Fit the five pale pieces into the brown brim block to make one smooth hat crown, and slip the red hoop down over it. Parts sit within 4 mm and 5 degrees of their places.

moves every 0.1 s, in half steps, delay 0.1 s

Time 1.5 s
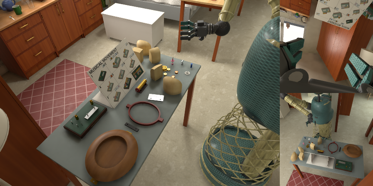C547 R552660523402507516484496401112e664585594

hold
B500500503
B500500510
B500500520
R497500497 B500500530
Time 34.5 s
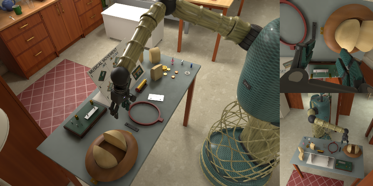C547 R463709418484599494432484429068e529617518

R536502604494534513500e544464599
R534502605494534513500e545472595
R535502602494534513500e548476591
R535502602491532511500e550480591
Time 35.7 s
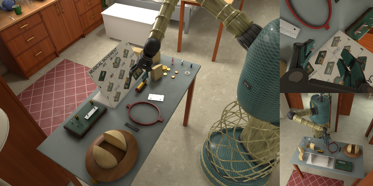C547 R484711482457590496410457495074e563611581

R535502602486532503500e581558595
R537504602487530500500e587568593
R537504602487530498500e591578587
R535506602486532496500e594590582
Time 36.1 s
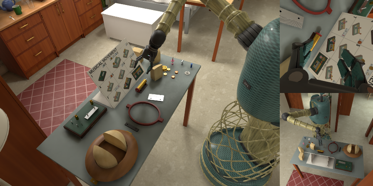C547 R493712506455589496413457523077e581624602

R535504602486532496500
R533504597486530496500
R534506592487528494500
R533506590489528491500
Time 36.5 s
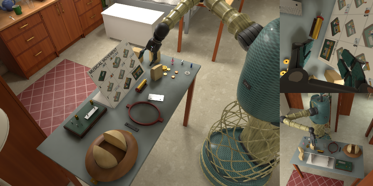C547 R499713525455589496419462545077e602647619

R531508591487528492500
R533510597487528494500e587636519
R537512602485530493500e585624507
R537514603485530493500e581620496
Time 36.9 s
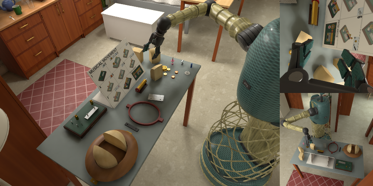C547 R506714545458591494429471564077e621677625

R535514602485528493500e576612489
R535520602483528493500
R536524600481528494500
R534528594481526494500
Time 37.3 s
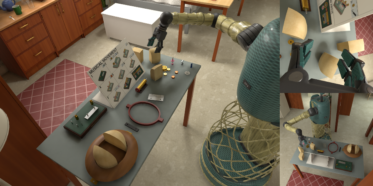C547 R515718569461592490445486582077e638701623

R531530585483520493500e552560480
R522524564485514494500e535544484
R513516544490510497500e521528488
R507506521
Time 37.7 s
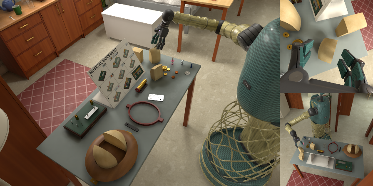C547 R520724585463591483457499590077e650715619

hold
R501498497
hold
hold
